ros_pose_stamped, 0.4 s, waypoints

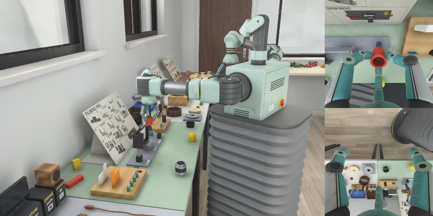R 367 -370 318, 0 0 -100, 0 100 0, 142, tips 0 -82 147, 71 41 147, -71 41 147. L 598 116 133, 1 0 -100, 86 -50 1, 31, tips 0 24 146, 21 -13 146, -19 -12 146. Base. Camera -498 1171 670, 65 -70 -30, -73 -68 -2
right_pose: {position: {x: 0.3667, y: -0.3704, z: 0.3177}, orientation: {x: 0.000, y: 1.000, z: 0.002, w: 0.002}}
right_gripper: {position: 0.1421}
right_thumb: {thumb_x: 0.0000, thumb_y: -0.0818, thumb_z: 0.1467}
right_index: {index_x: 0.0707, index_y: 0.0408, index_z: 0.1467}
right_middle: {middle_x: -0.0708, middle_y: 0.0407, middle_z: 0.1467}
left_pose: {position: {x: 0.5983, y: 0.1156, z: 0.1327}, orientation: {x: 0.867, y: 0.499, z: 0.006, w: 0.002}}
left_gripper: {position: 0.0314}
left_thumb: {thumb_x: 0.0000, thumb_y: 0.0238, thumb_z: 0.1463}
left_index: {index_x: 0.0212, index_y: -0.0127, index_z: 0.1461}
left_middle: {middle_x: -0.0190, middle_y: -0.0121, middle_z: 0.1463}
base: {forward: 0.0000, left: 0.0000, turn_left: 0.000}

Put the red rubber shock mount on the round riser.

right_pose: {position: {x: 0.3668, y: -0.3701, z: 0.3177}, orientation: {x: 0.000, y: 1.000, z: -0.001, w: -0.001}}
right_index: {index_x: 0.0707, index_y: 0.0407, index_z: 0.1468}
left_pose: {position: {x: 0.5986, y: 0.1153, z: 0.1275}, orientation: {x: 0.867, y: 0.499, z: 0.006, w: 0.003}}
left_gripper: {position: 0.0169}
left_thumb: {thumb_x: 0.0000, thumb_y: 0.0126, thumb_z: 0.1420}
left_index: {index_x: 0.0079, index_y: -0.0055, index_z: 0.1407}
left_middle: {middle_x: -0.0034, middle_y: -0.0036, middle_z: 0.1384}
base: {forward: -0.0001, left: 0.0003, turn_left: -0.001}
